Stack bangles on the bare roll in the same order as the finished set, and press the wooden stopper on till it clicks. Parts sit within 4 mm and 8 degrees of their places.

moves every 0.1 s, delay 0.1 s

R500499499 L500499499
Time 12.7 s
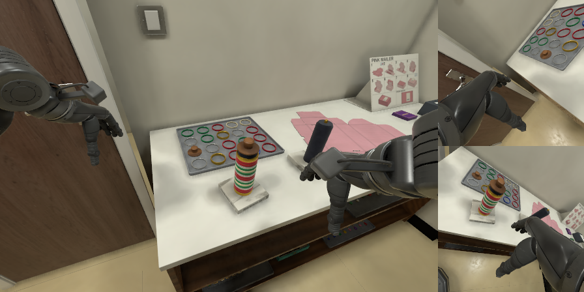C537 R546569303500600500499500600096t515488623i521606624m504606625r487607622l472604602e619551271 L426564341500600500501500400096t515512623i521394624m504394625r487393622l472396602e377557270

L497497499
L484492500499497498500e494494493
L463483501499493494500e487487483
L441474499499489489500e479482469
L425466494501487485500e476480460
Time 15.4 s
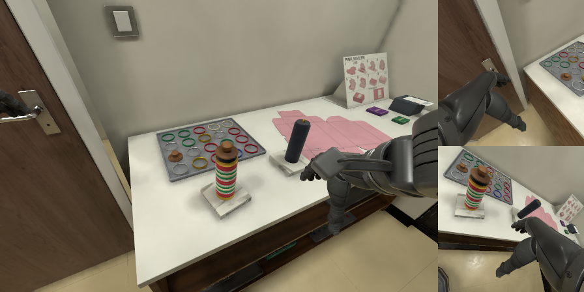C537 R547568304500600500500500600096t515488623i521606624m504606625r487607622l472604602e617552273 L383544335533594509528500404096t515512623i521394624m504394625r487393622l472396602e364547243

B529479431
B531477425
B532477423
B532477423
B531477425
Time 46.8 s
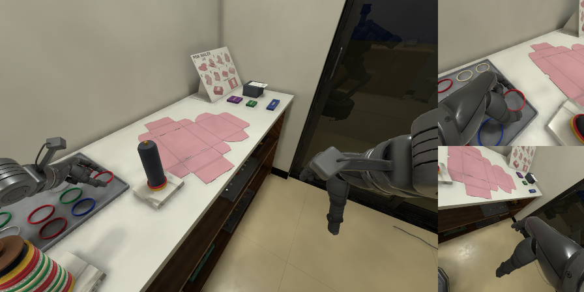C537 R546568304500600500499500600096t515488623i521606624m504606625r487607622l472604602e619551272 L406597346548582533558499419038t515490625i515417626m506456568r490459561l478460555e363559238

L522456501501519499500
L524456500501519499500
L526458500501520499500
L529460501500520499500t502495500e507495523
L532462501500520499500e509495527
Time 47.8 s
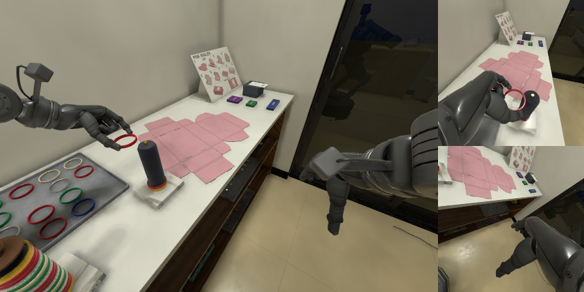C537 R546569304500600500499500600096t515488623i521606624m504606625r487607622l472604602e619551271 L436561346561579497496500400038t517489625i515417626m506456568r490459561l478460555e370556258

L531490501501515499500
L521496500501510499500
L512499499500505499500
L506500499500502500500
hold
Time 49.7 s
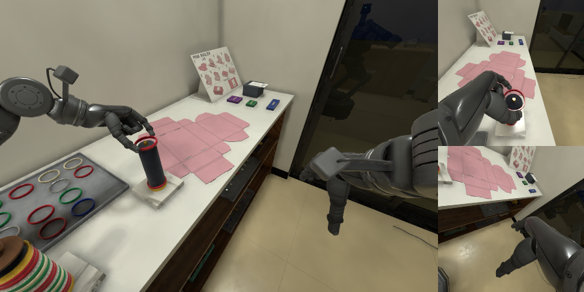C537 R546569303500600500499500600096t515488623i521606624m504606625r487607622l472604602e619551271 L448565346561578486477500403038t516489625i515417626m506456568r490459561l478460555e375558267

L500522499
L500525499t502496500
L500529499
L500534499
L500537499
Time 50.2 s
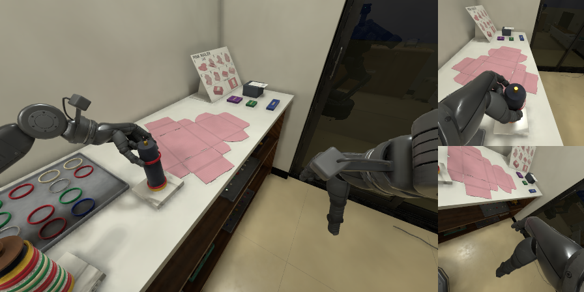C537 R546569303500600500499500600096t515488623i521606624m504606625r487607622l472604602e619551271 L447578346561578486477500403038t517489625i515417626m506456568r490459561l478460555e374562265

L500537499t499496500
L500535499
L500530499
L501524499e500506498
L501516499e500503499
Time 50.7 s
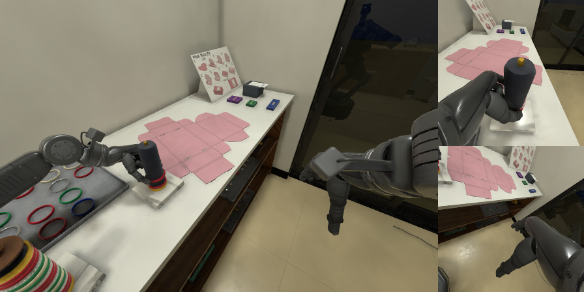C537 R546569303500600500499500600096t515488623i521606624m504606625r487607622l472604602e619551271 L447595346561578486477500403038t516489625i515417626m506456568r490459561l478460555e374569262

L500510499e500502499
L500504499
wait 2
Li500503500
L500499499500501500500t500502501i500496501m500500501
Lt500508501i500490501m500500503r500500501l500500501
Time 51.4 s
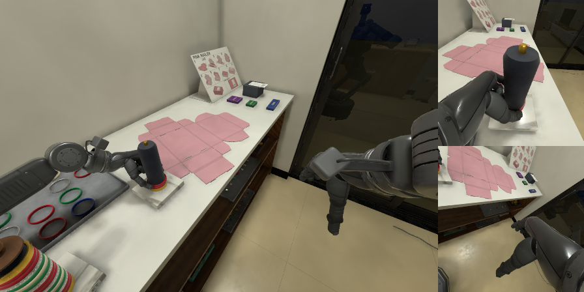C537 R546569304500600500499500600096t515488623i521606624m504606625r487607622l472604602e619551271 L447599346561578486477500403038t516489625i515417626m506456568r490459561l478460555e373570261

Lt499517500i500481499m500500505r500501503l500500502
Lt499520497i500482497m500500505r500501505
Lt499514497m500500502l500500502
L501499499m500500502l500500502
hold
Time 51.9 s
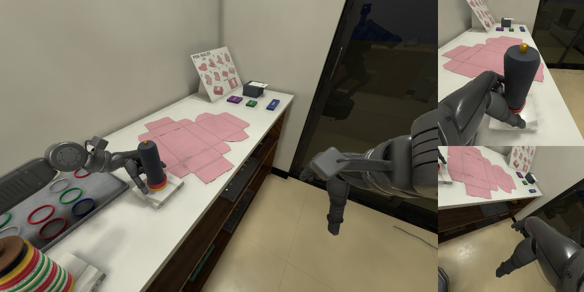C537 R546569304500600500499500600096t515488623i521606624m504606625r487607622l472604602e619551271 L447599346561578485476500403069t515510624i515395624m506457573r491460565l478460557e374570261

Ll501501502
L501498499t500490502i500505502
L500497499t500485502i500511502
L498494500t500485498i500511501
L496490501t500490494i500512497
L495483501t500491489i500511491
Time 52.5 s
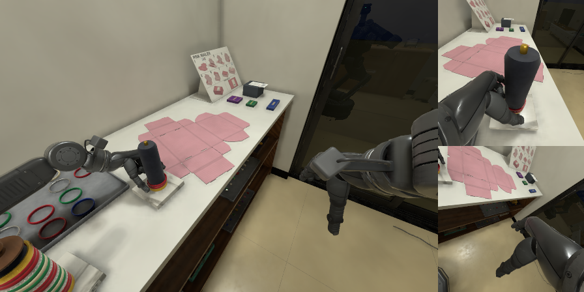C537 R546569303500600500499500600096t515488623i521606624m504606625r487607622l472604602e619551271 L447599346561578485476500403052t515498625i515405626m506457575r490460566l479461560e374570261

L496473500t500497495i500506494
L498461499t500497494i500504492
L500449499t500497498i500502500m500500499l500500499
L501442499t500499497i500501497l500501500
L501440499t499500499i500500498e504477511
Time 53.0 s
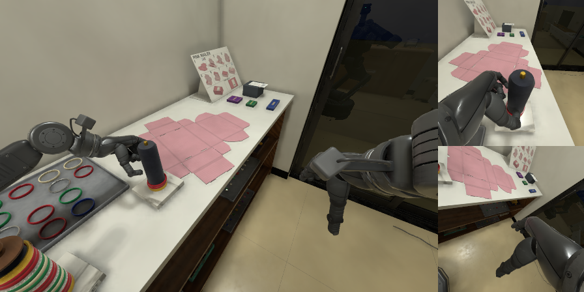C537 R546569303500600500499500600096t515488623i521606624m504606625r487607622l472604602e619551271 L445584346561578485476500403037t515489614i515417616m506457574r490460566l479461559e373565263

L494447500500498502500t500501499
L480457503500494505500m500500501
L465476507499491507500l500499500
L454496509499490508500
L448511510500490509500
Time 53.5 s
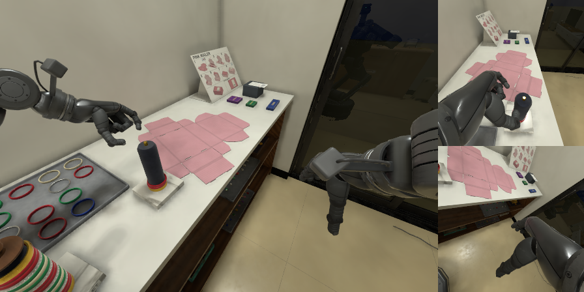C537 R546569304500600500499500600096t515488623i521606624m504606625r487607622l472604602e618552271 L438561348557581489483498401037t515489613i515417614m506457574r490460566l479461560e374555266

L446518510500490509500
L447521508500490509500
L449523506499490508500
L450525503499490509500e492500485
L450527501499490509500
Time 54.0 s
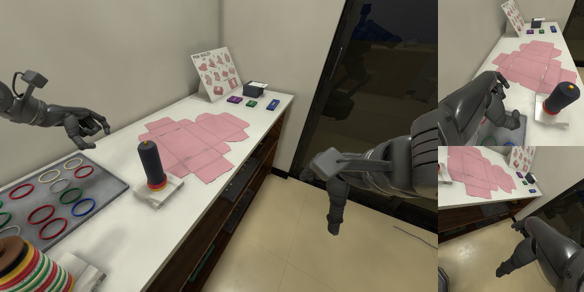C537 R546569304500600500499500600096t515488623i521606624m504606625r487607622l472604602e619552271 L412570353546589497500496400037t515489613i515417614m506457575r490460566l479461560e371556260

L452528499500490509500
L453531497500490509500
L456533495500490509500
L456535492500490509500
L459536489500490508500
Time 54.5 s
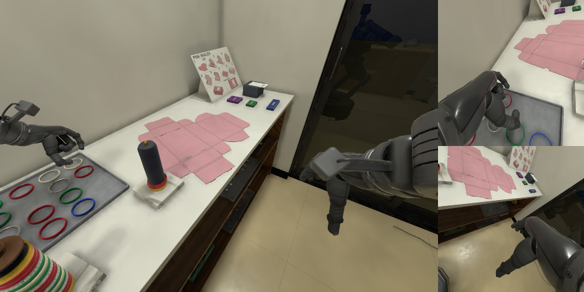C537 R546569304500600500499500600096t515488623i521606624m504606625r487607622l472604602e619551271 L387586353533595503518496402037t515489613i515417614m506457575r490460566l479461560e367557252

L462536487500490509500
L469532488500491508500
L477526489499493507500
L485517492500495505500
L492510495500497503500
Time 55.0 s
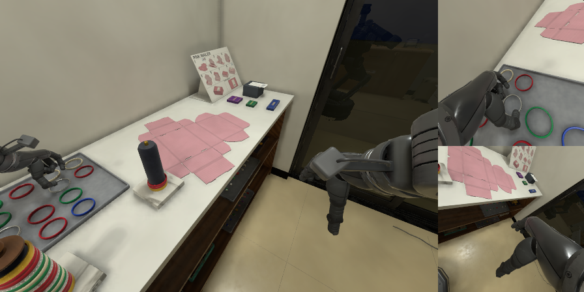C537 R546569304500600500499500600096t515488623i521606624m504606625r487607622l472604602e619552272 L369603348519598506533499406037t515489613i515417614m506457575r490460566l479461560e364559243

L496504497
hold
hold
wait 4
L502498500
hold
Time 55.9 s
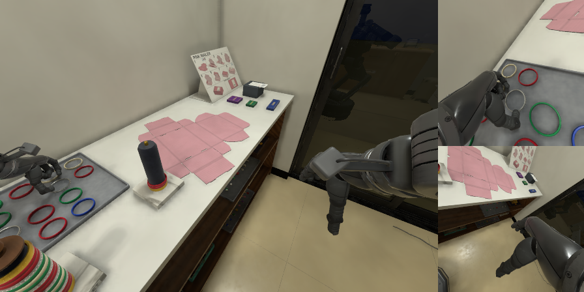C537 R546569304500600500499500600096t515488623i521606624m504606625r487607622l472604602e619552272 L366606347516598506536500407037t515489613i515417614m506457575r490460566l479461560e364559242

hold
hold
L500505499500499500500
L500512500
L500513500
L501507500
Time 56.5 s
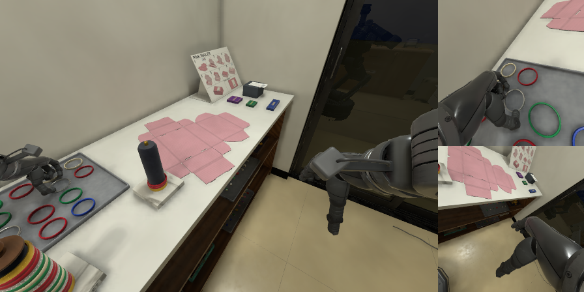C537 R546569304500600500499500600096t515488623i521606624m504606625r487607622l472604602e619552272 L367608347517598506537500407037t515489613i515417614m506457575r490460566l479461560e364560243

hold
L501499499
hold
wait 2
L501500499t500497496i500503496
Lt501495494i501505493
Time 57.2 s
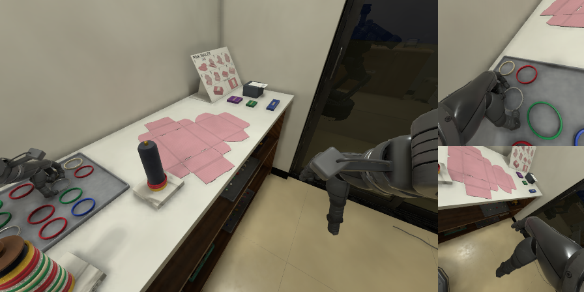C537 R546569304500600500499500600096t515488623i521606624m504606625r487607622l472604602e619552272 L367611347517598506537500407037t515489613i515417614m506457575r490460566l479461560e364561243

L501500499t500497497i500503497
Lt500498503i500502503m500500499l500500499
Lt499497503i500505503m500500497r500500497l500500497
hold
Lm500500497r500500497
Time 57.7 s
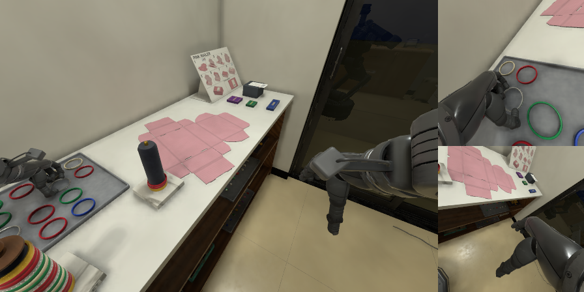C537 R546569304500600500499500600096t515488623i521606624m504606625r487607622l472604602e619552272 L366611348517598506537500407033t515486611i515419613m506456573r491460564l479461558e364561243

Lm500500497r500500497l500499498
L501500499m500500497
L501497499m500500497r499499498l500499498
L501491499
L502485498t500497499
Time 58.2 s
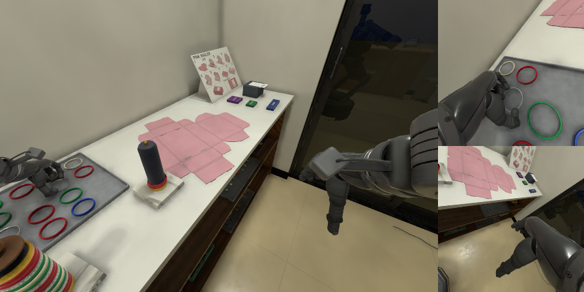C537 R546569304500600500499500600096t515488623i521606624m504606625r487607622l472604602e619552272 L367610347517598506537499407032t515486612i515421612m506456568r490459561l478459555e364561243

L508481495t500496499i500504499m500500499r500499499l501500499
L516482489t501495499m500499498r500499498
L527487482t501494499i501505499m500499497r500499498l500500498
L535492477i501506499r500499498
L534500478t500494499m500500498r500499498l500499498
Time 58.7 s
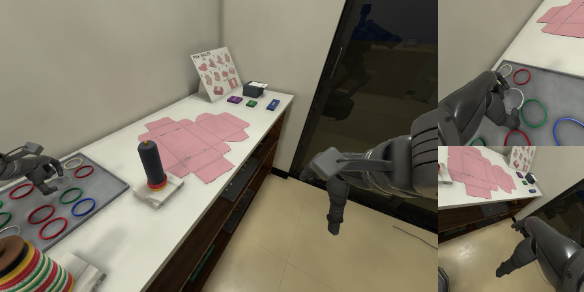C537 R546569304500600500499500600096t515488623i521606624m504606625r487607622l472604602e619551271 L374603343516598506537500407032t515485611i515421613m506455565r490458558l478459553e363558239

L527506483i501506498m500500498r500499498
L515509491
L506509496l500500499
L501507499
L500505499
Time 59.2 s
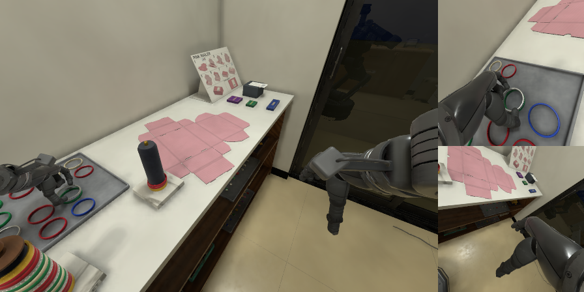C537 R546569304500600500499500600096t515488623i521606624m504606625r487607622l472604602e619552272 L383607337516598506537500407032t515486611i516421612m506455563r490457556l478458551e362557235

hold
L501500499
hold
hold
hold
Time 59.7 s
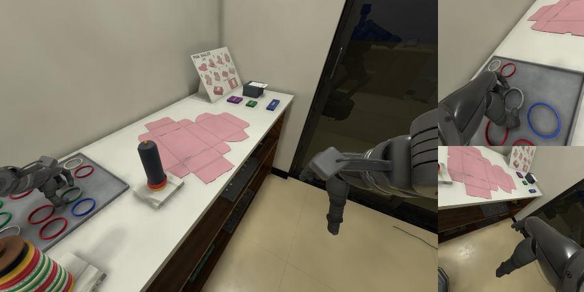C537 R546569304500600500499500600096t515488623i521606624m504606625r487607622l472604602e619552272 L383608337517598506537500407032t515486611i516421612m506455563r490457556l478458551e362558235

hold
Lt501496502i500502504
Lt499503509i499492511m500500503r500500501l500500501
Lt500515512i498476511m500501507r500500503l501501502
Lt499525509i499477507m500501509r500501504l501502505
Lt500521503i501485501m500501508r500502507l501502506
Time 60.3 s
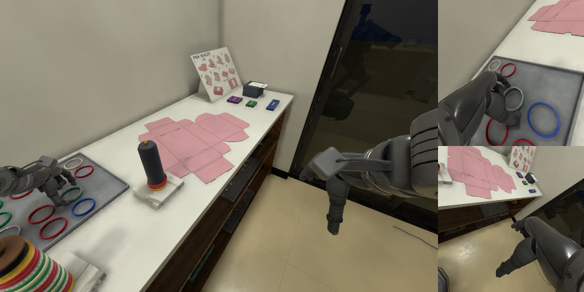C537 R546569304500600500499500600096t515488623i521606624m504606625r487607622l472604602e619552272 L383608337516598506537500407050t515495623i514403624m506456568r490457558l478459552e362558235

Lt501512499m500500505r500501504
Lt500505499l500500502
Lr500500502l500500502
Lt499493501i500502501r500501503
L500498499501500498500t500487502i500507502
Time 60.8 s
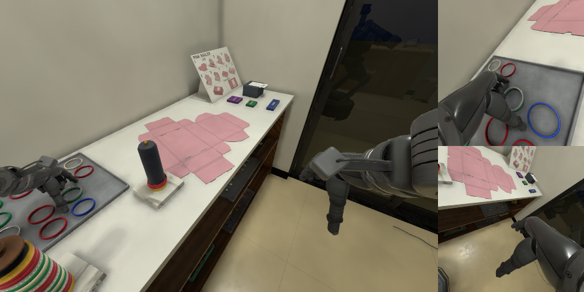C537 R546569304500600500499500600096t515488623i521606624m504606625r487607622l472604602e619552272 L383608337517598506537500407072t515513623i515395624m506457574r490459564l478461558e362558235

L499498498503500494500t500485501i500512501
L498498498504500490500i500511500
L497498497505500487500i500508499
L497498498506500486500i500502499
L496498498506500485500t500502498i500501500
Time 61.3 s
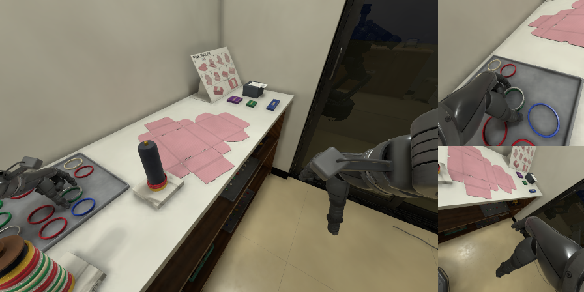C537 R546569304500600500499500600096t515488623i521606624m504606625r487607622l472604602e619552272 L382608337530595512537500407047t515495625i515410625m506457574r490460566l478461559e361557232

L496498498506500485500t500501500i500506500m500500499r500500499
L496498498506500486500t500499500i500501500m500499500r499500500
L498499498505500489500m500499500r500500501
L499498498504500491500m500500501r500500501
Lm500501500
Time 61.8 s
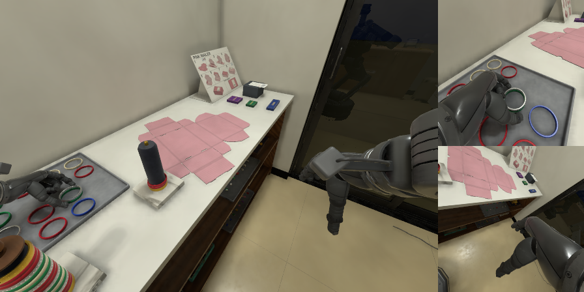C537 R546569304500600500499500600096t515488623i521606624m504606625r487607622l472604602e619552272 L381607337551584520536500407047t515495624i515412625m506456574r490460566l478461559e361555227

L500499499
hold
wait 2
Lt500498500i500504500
L501499500t500492500i500506500
Lt500496500i500506500
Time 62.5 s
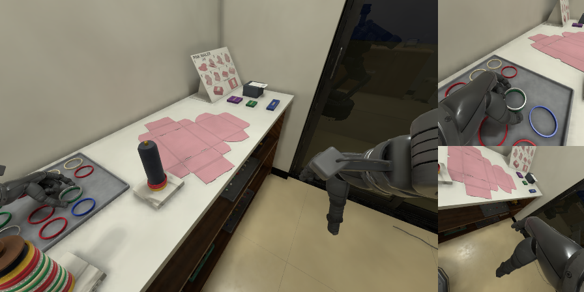C537 R546569304500600500499500600096t515488623i521606624m504606625r487607622l472604602e619552272 L381607337553582521536500407045t515495624i515412625m506457574r490460566l478461559e361555226

Lt500496500i500506500
Lt500497500
Lt500501500i500501500
Lt500497500i500504500m500500499r500500499
Lt500495500i500506500m500500497r500500497l501500498
L501496499t500494500
L501494499t500493500i500506500m500500497r500500497l501500497
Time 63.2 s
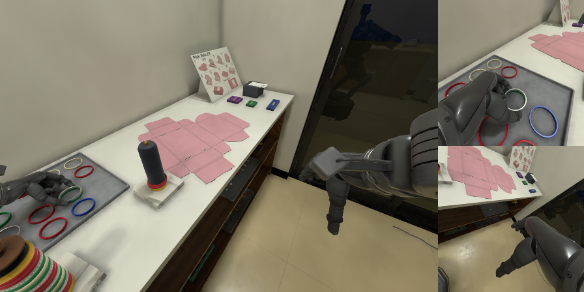C537 R546569304500600500499500600096t515488623i521606624m504606625r487607622l472604602e619552272 L381608337553582521536500407037t515490625i515420625m506457572r490460565l479461558e361555227

L501489499m500500497r500500497
L501485500m500500497r500500497l500500498
L505477507500502500500m500500497l500499498
L511471514500505500500
L520462520500509499500m500499498r500499498l500499499
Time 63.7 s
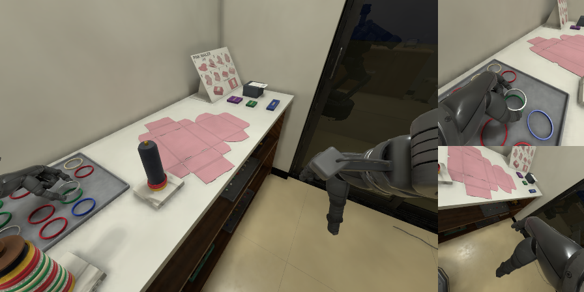C537 R546569304500600500499500600096t515488623i521606624m504606625r487607622l472604602e619552272 L382601339554582520535500406036t515489625i515420626m506457568r490460561l479460555e361555227

L527456521500511499500e504502529
L535454519501512499500e506502532
L541455516501512499500e507500531
L546460510500512498500
L549463505500512499500
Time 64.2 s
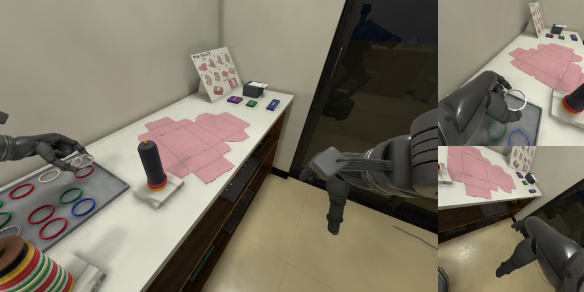C537 R546569304500600500499500600096t515488623i521606624m504606625r487607622l472604602e619551272 L398580347558581509517500401037t515489625i515420626m506456566r490459559l478459554e363556241

L552466501500512499500
L553469498500512499500
L554471496500513498500
L555473495501513498500e512494526
L556476496501512498500e514493528
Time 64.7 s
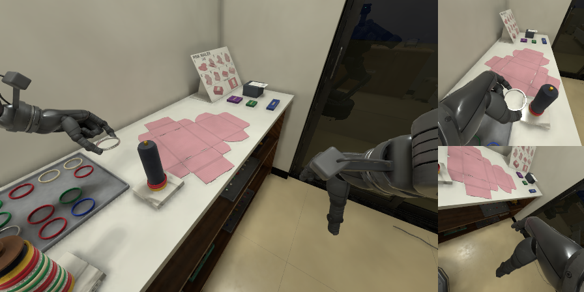C537 R546568304500600500499500600096t515488623i521606624m504606625r487607622l472604602e619551272 L424565347561579497495499400037t515489625i515420626m506456566r490459559l478459554e368555254

L553480497500511499500e516494529
L544487498500510499500e515497525
L534492499500509499500
L521497500
L512499500500503499500
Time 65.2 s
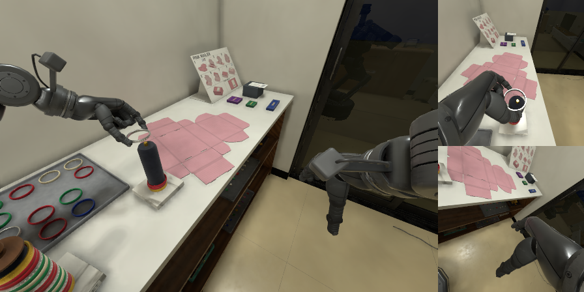C537 R546569304500600500499500600096t515488623i521606624m504606625r487607622l472604602e619552271 L445559346560578486478500403037t515489625i515420626m506456566r490459559l478459554e374554266

hold
hold
L500499499
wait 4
L500500499
hold
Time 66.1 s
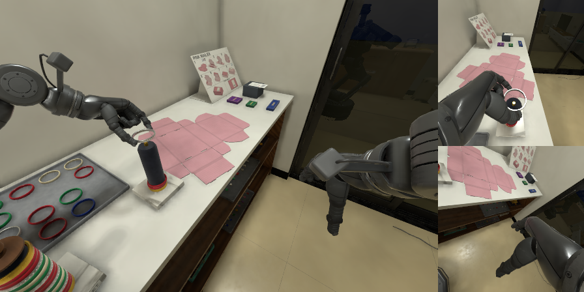C537 R546569304500600500499500600096t515488623i521606624m504606625r487607622l472604602e619552271 L447559347561578485476500403037t515489625i515420626m506456566r490459559l478459554e376554268

hold
hold
L500507499
L500516499
L500520499
L501519499
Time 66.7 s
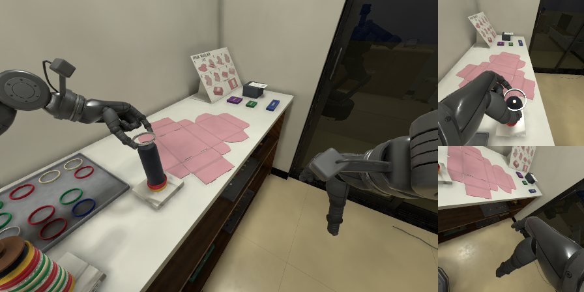C537 R546569304500600500499500600096t515488623i521606624m504606625r487607622l472604602e619552271 L447562347561578485476500403037t515489625i515420626m506456566r490459559l478459554e375555267

L501519499
L500521499
L500525499
L500529499
L500533499e497509494
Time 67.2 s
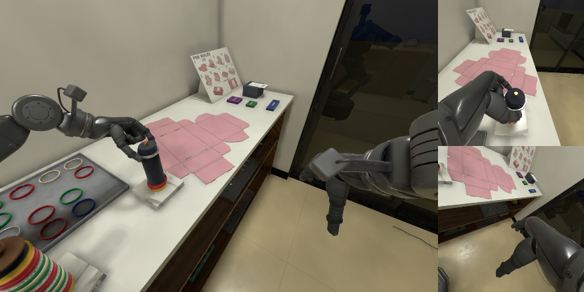C537 R546569304500600500499500600096t515488623i521606624m504606625r487607622l472604602e619552271 L447573347561578485476500403037t515489625i515420626m506456566r490459559l478459554e374560265

L500536499
L500536499
L500534499
L500529499
L501523499
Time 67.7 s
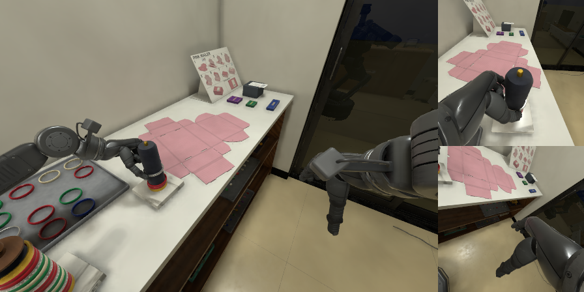C537 R546569304500600500499500600096t515488623i521606624m504606625r487607622l472604602e619552271 L447591347561578485476500403037t515489625i515420626m506456566r490459559l478459554e373565263

L501516499
L500510499
L500504499
hold
hold
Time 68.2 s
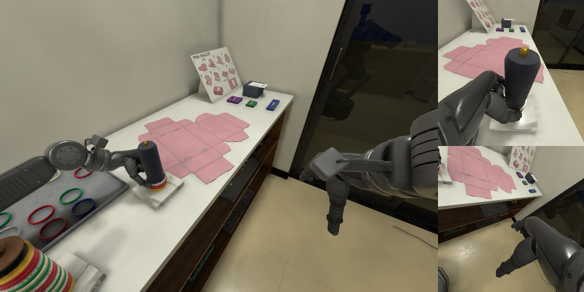C537 R546569304500600500499500600096t515488623i521606624m504606625r487607622l472604602e619552271 L447599347561578485476500403037t515489625i515420626m506456566r490459559l478459554e373568262

L500499500t500497500i501503500
L498497500t500501500i500501500
L496493500i500499500
L494487500t500502500i500498500
L496477500t500502500i500497500
L498467500t500503500i500497500
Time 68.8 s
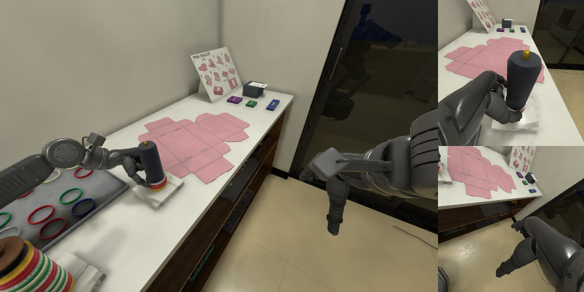C537 R546569304500600500499500600096t515488623i521606624m504606625r487607622l472604602e619552271 L446597347561578485476500403039t515491625i515418626m506456566r490459559l478459554e373567262

L500455500t500508500i500491500m500501503r500500502l500500502e500482505
L501446499i500491500m500501505r500501503l501502503
L501440499t500504500m500500506r500502503
L499443499500500501500m500500505r500501503l501501503
L486453501500498501500l500500502
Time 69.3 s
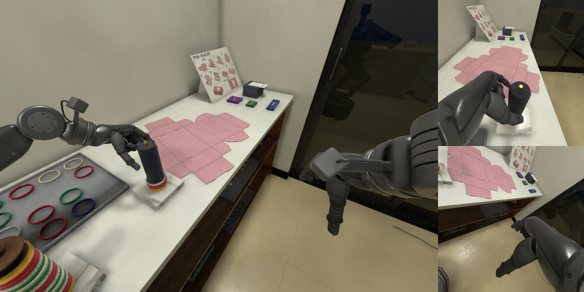C537 R546569304500600500499500600096t515488623i521606624m504606625r487607622l472604602e619552271 L445575347561578485477500403051t515499625i515408626m506457571r490460562l479461556e373560264

L471469502500496501500r500500502
L457490503500495501500r500499501l500500501
L449507503501495501500r500499501l500500501
L447520503500495501500r500499501l500500501
L447524502500495501500e489504479
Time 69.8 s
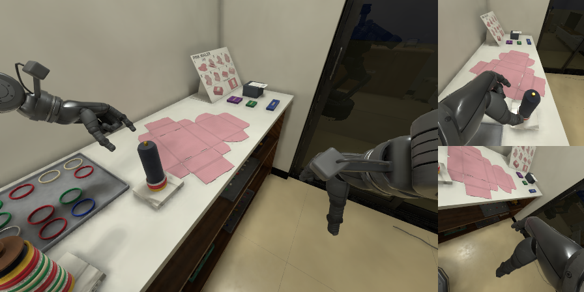C537 R546569304500600500499500600096t515488623i521606624m504606625r487607622l472604602e619552271 L430563349560579489483500402051t515499625i515408626m506457574r490460565l479461559e372556262

L450527499500495501500
L452529496501495501500
L454532492500495502500
L455534489500495502500
L458536486500495502500
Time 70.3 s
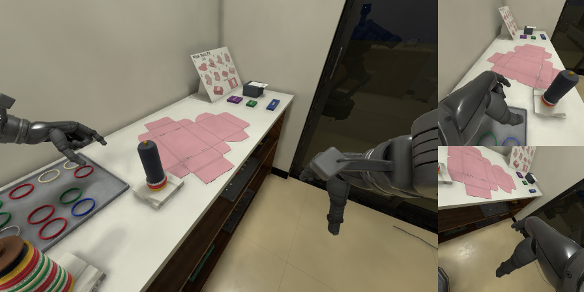C537 R546569303500600500499500600096t515488623i521606624m504606625r487607622l472604602e619551271 L405577348560580495491500400051t515499625i515408626m506457574r490460566l479461559e367558251

L462538484501495501500
L465539482500495501500
L469537481500496501500
L477531483500496501500
L484523487500497501500
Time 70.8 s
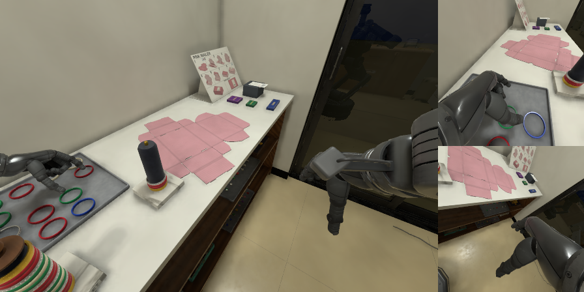C537 R546568304500600500499500600096t515488623i521606624m504606625r487607622l472604602e619551272 L386597341558581499499500400051t515499625i515408626m506457574r490460566l479461559e363560239

L491514491500498501500
L495507495
L499502497
hold
hold
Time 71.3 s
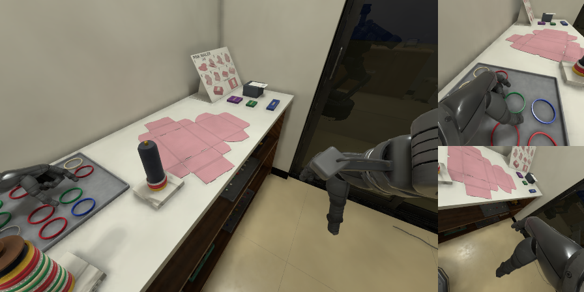C537 R546569304500600500499500600096t515488623i521606624m504606625r487607622l472604602e619552272 L381604337558582501502500400051t515499625i515408626m506457574r490460566l479461559e362560235

hold
hold
hold
L502497499
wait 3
L501505500t500499500i500502500
L502511500t500497500i500504500
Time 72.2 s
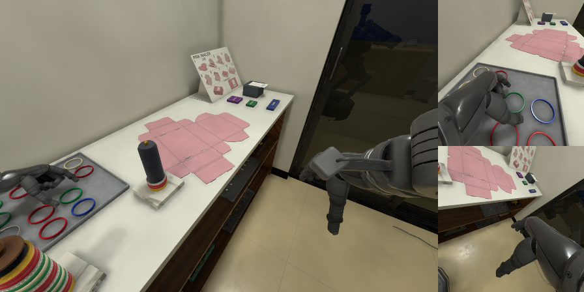C537 R546569304500600500499500600096t515488623i521606624m504606625r487607622l472604602e619552272 L381604337557582501502500400051t515499625i515408626m506457574r490460566l479461559e362560235

L502511500i500503500
L501506500i500502500
L501502499t500497500i500503500m500500498r500500498l500499498
Lt500501500i501500500m500500501r500500501l501500500
Lt500497500i500503500m500500499r500500499l500500499
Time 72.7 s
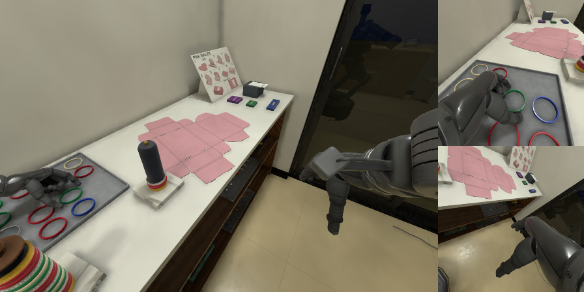C537 R546569304500600500499500600096t515488623i521606624m504606625r487607622l472604602e619552272 L381608337558582501502500400046t515496625i515413626m506457573r490460565l479461558e362561236

Lt500499500i500499500m500500501r500500501l500500501
Ll500500501
L501500499t499497500i500504500
L501501499t499491500i500504500
L500501499
Lt499497500i500504500
Lt499498500i500504500
Lt498497500
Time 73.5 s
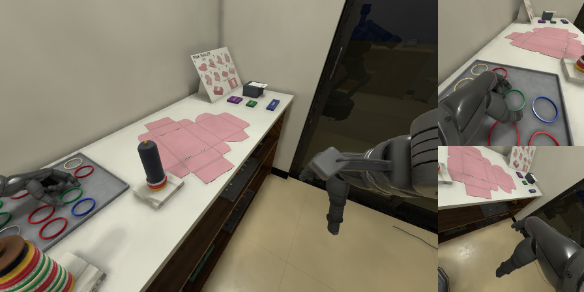C537 R546569304500600500499500600096t515488623i521606624m504606625r487607622l472604602e619552272 L381608337558582501502500400039t517490625i516417626m506457574r491460566l479461560e362561236

Li499503500
hold
L501499499t499500500i500501500
L501497499t499497500i500504500m500500498r500500498l500500498
L501492499m500500497r500500497
L500487499i500504500m500500497l500500497
L505480499t500496500m500500497r499500498
L513474501500501500500r499499498l500499498
